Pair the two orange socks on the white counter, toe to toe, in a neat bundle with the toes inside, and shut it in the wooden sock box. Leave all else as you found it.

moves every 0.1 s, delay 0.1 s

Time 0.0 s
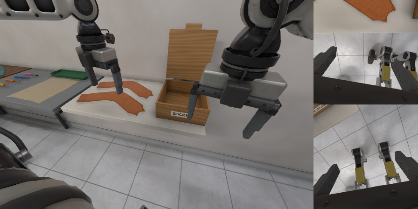C538 R536549295500600500589500454110e598509259 L458548336500600500589500454110e401494291 E528538

hold
R500497500 L500497500
R500491500e500491500 L500491500e500491500
R500483500e500482500 L500483500e500482500
R500477500e500478500 L500477500e500478500
R500475500e499477500 L500475500e501478499
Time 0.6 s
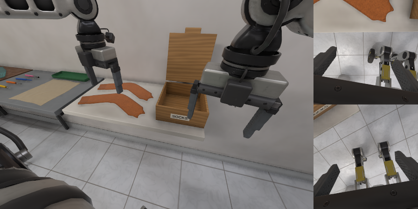C538 R536548295500600500589500454110e597510259 L458547336500600500589500454110e401495291 E528538

R500477500e499479500 L500477500e501479499
R500481500e500481500 L500481500e500481500
R500482500e500481500 L500482500e500481500
R500484500e501483500 L500485500e499482501
R500491500e501488501 L500491500e499487501
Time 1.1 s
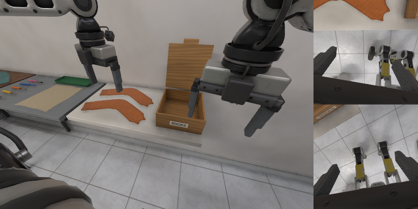C538 R536547295500600500589500454110e597509259 L458546336500600500589500454110e401494291 E528538

hold
hold
hold
hold
hold
B500500502
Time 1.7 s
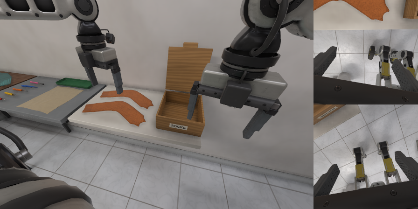C538 R536549295500600500589500454110e598509259 L458548336500600500589500454110e401494291 E528538

B500500508
B500500515
B500500522
L499500500 B500500529
B500500536
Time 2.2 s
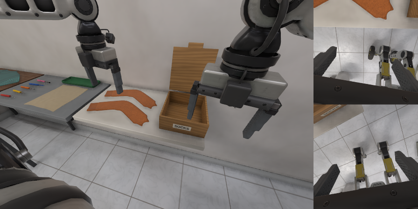C538 R536549295500600500589500454110e597509259 L458548336500600500589500454110e401494291 E528538

R499500500 B500500542
L500500499 B500500547
B500500553
L499500500 B500500559
B500500564
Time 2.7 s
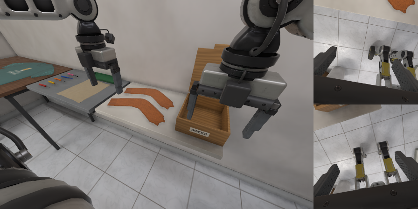C538 R536549295500600500589500454110e597509260 L458548336500600500589500454110e401494291 E528538

B500500568
B500500571
B500500575
B500500578
B500500580
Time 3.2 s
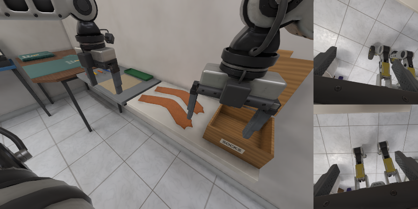C538 R536549295500600500589500454110e597509260 L457548336500600500589500454110e401494291 E528538

R499500500 B500500581
B500500582
B500500582
B500500582
B500500582
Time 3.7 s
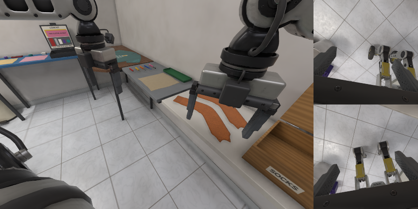C538 R536549295500600500589500454110e597509260 L457548336500600500589500454110e401494291 E528538

B500500580
B500500578
B500500575
B500500572
B500500568
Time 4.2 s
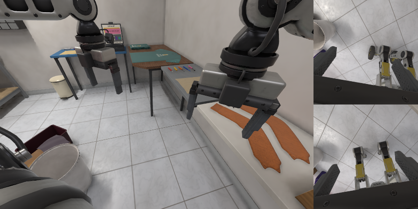C538 R536549295500600500589500454110e597509260 L457548336500600500589500454110e401494291 E528538

B500500563
B500500559
R501500500 B500500554
B500500548
B500500542
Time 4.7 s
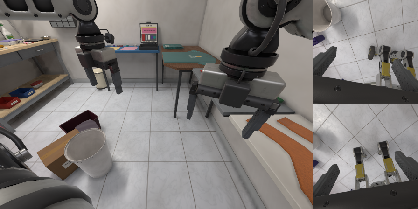C538 R536549295500600500589500454110e597509260 L457548336500600500589500454110e401494291 E528538

L501500500 B500500536
B500500529
B500500522
B500500515
R501500500 L501500500 B500500509
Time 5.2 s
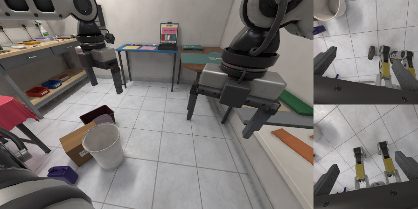C538 R536549295500600500589500454110e597509260 L458548336500600500589500454110e401494291 E528538

B502500503
B508500500
R500500500 B517500499
B526500500
B535500501
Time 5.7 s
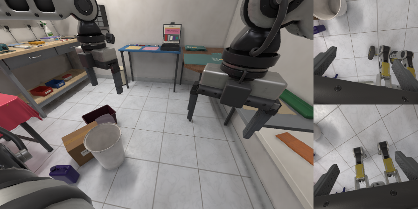C537 R536549295500600501589500454110e598509260 L458548336500600500589500454110e401494292 E528538

B543500501
B550500501
B555500501
B560500501
B564500500
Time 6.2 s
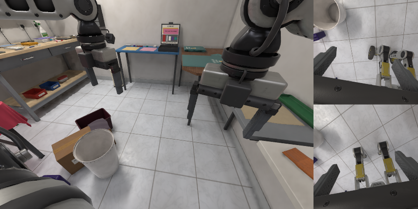C538 R536549295500600500589500454110e598509260 L458548336500600500589500454110e401494291 E528538

B567500500
B568500501
B567500501
B566500501
B563500501
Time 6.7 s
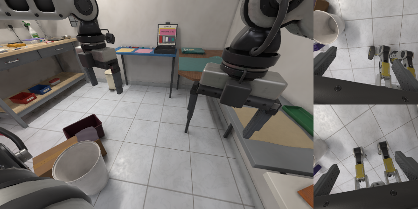C538 R536549295500600500589500454110e597509259 L458548336500600500589500454110e401494291 E528538

B559500501
B554500500
B547500500
B540500501
B532500501
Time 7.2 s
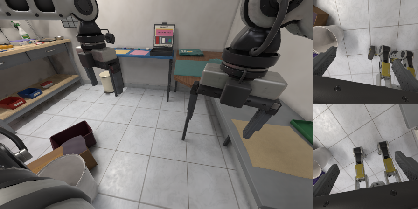C538 R536549295500600500589500454110e597509259 L458548336500600500589500454110e401494291 E528538

B524500500
B515500500
hold
B500500496
B499500488
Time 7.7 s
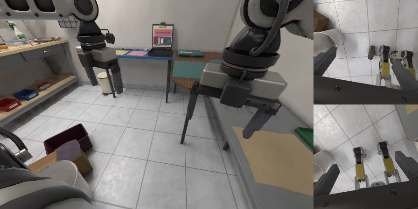C538 R536549295500600500589500454110e597509259 L458548336500600500589500454110e401494291 E528538

B500500479
L501500501 B501500470
R501500500 B501500462
B501500455
L501500500 B500500448
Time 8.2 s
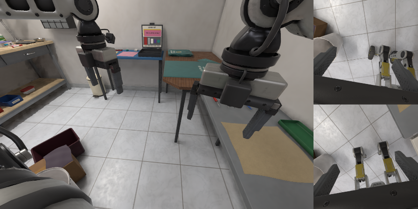C538 R536549295500600500589500454110e598509259 L458548336500600500589500454110e401493291 E528538

B500500442
B500500436
B500500431
B500500427
R501500499 B500500424
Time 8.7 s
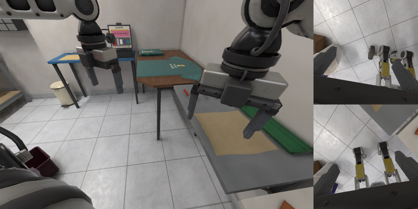C538 R536549295500600500589500454110e598509259 L458548336500600500589500454110e401493291 E528538

B500500422
L501500500 B500500420
B500500420
B500500420
B500500421
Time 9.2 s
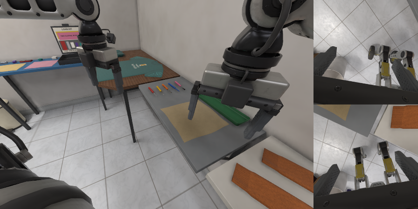C538 R537549294500600500589500454110e598509259 L458548336500600500589500454110e402493291 E528538

B500500424
B500500427
B500500431
B500500436
L499500500 B500500442
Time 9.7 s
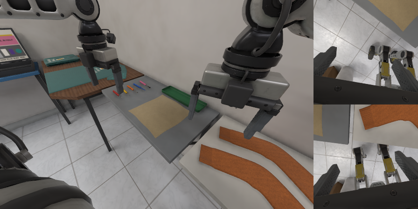C538 R537549294500600500589500454110e598509259 L458548336500600500589500454110e402493291 E528538

R499500500 B500500448
B500500454
B500500462
B500500470
L499500500 B500500479
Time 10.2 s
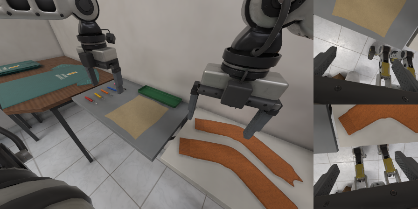C538 R536549295500600500589500454110e598509259 L458548336500600500589500454110e401493291 E528538

B500500487
R499500501 L499500499
hold
hold
hold
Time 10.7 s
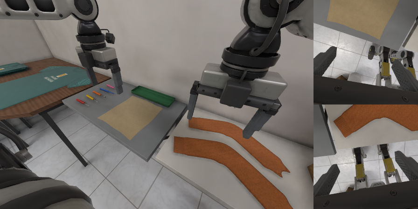C538 R536549295500600500589500454110e598509259 L458548336500600500589500454110e401494291 E528538

hold
E490502
E465506
E433510
E408514
E402515
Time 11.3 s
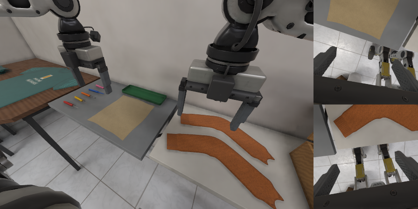C539 R528548299500600500594500466110e593509271 L445547330500600500594500466110e394493278 E521539

E418513
E449508
hold
hold
hold
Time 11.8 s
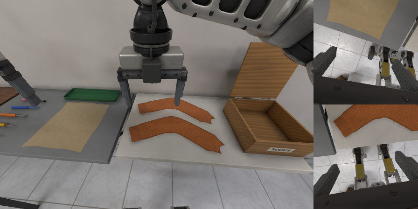C542 R499547304500600500600500504110e569507303 L410546301500600500600500504110e383492234 E498542

hold
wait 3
L499501499500499500500
L496502499501497499500
L491503498501495498500
L488505496502493497500
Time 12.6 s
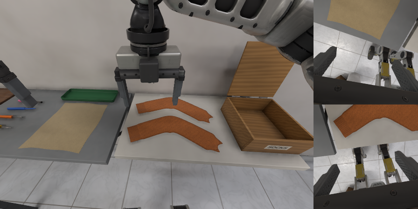C542 R498547304500600500600500505110e569507304 L409547300501600501600499507110e382493232 E498542

L487508495502491497500
L487511496502489496500
L489514497502489494500e487534491
L492518498502489493500e487541494
L497521501501489493500e489543498
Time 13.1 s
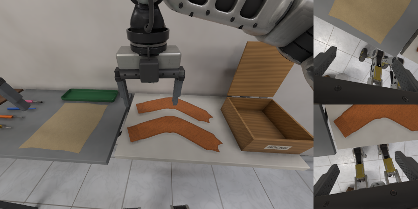C542 R498547304500600500600500505110e569507304 L402551298508600505597491524110e376506226 E498542

L504522505501490493500e492544505
L511523509501493493500e494544511
L519522514501495494500e498545519
L526519517500496494500e502543527
L532515520501498495500e506538531
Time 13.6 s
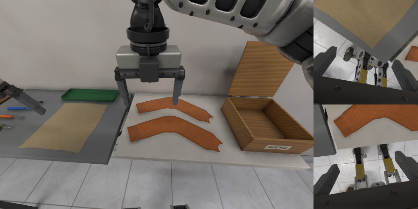C542 R498547304500600500600500505110e569507304 L406564301520597510589477539110e372531231 E498542

L536510523502501498500e510532538
L539505522502502499500e513522541
L540500521503503500500e515516540
L539497519503503502500e517511540
L537494517504503503500e517506536
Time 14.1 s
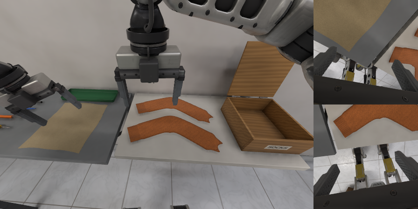C542 R498547304500600500600500505110e569507304 L426568313525596512589472537110e378546251 E498542

L533493514504503503500e516501531
L527493511504503503500e513497525
L521493508504503503500
L516494505503502502500
L510497503
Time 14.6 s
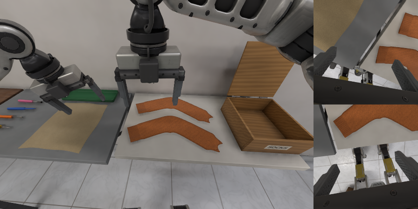C542 R498547304500600500600500505110e569507304 L443564321519597518592476530110e386547268 E498542

hold
hold
R513506509500504500460 L508501508499500501460e505494509
R527512518500509500460 L516504517498500502460e512490519
R537516524500511500460 L522506523497500503460e518488525
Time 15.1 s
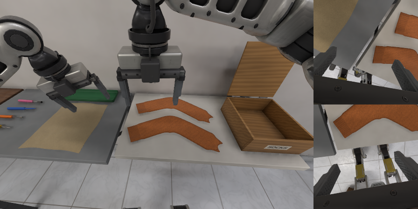C542 R500548305500600500600500502093e571508304 L447564323518597518593477530105e389546272 E498542

R538517525500512500460 L523507525497500503460e523490527
R539518525500513500500 L524508526497500504465e526490527
R539519525500513500500 L525509526497500504500e527489525
R538520525500513500500 L524510526497500503500e529493523
R538521525500512499500 L523511525497500503500e529496520
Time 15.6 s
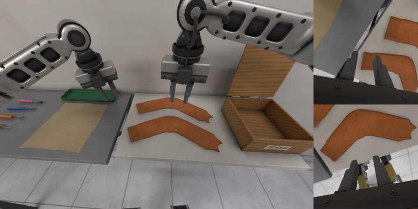C542 R521557319499600500598501479030e589516299 L459568336511599512594485531030e401540286 E498542

R538522525500512499500 L523514524497500503500
R537523525500513500500 L523515524497500503500
R536525524500513500500 L522518523497500504500
R535527523500513500500 L521520522498500504500
R533530522500512500500 L520524520498500503500
